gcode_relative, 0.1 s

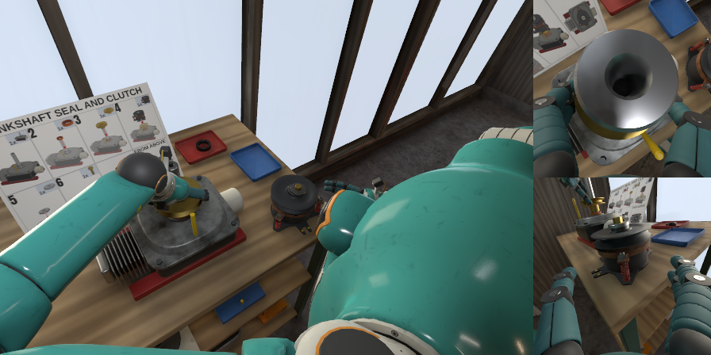R 273 -246 49, 74 66 -11, 65 -75 -11, 126, tips 0 -75 146, 12 74 146, -12 74 146. L 498 103 168, 35 -41 -84, -73 -68 3, 104, tips 0 58 145, 12 -62 146, -12 -64 147. Base. Camera 72 326 708, 44 -55 -71, -74 -67 7

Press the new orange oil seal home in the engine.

T2 G91 G1 X-1.2 Y-0.3 Z-0.4 A0.0 B0.0 C0.0 S109.8
T2 M100 (thumb) 0.0 2.8 -0.1
T2 M100 (index) 0.0 -1.4 0.7
T2 M100 (middle) 0.0 -2.2 0.9
